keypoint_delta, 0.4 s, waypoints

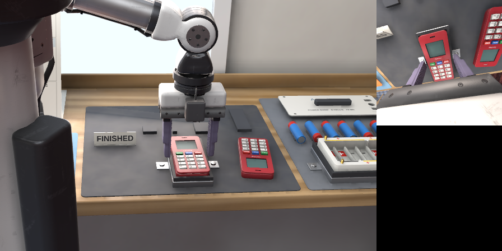R 29 518 904, 0 100 0, 99 0 14, 68. Base. Camera 554, 2 46 89, 100 -5 0

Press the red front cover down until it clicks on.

R500496500500499500500499500
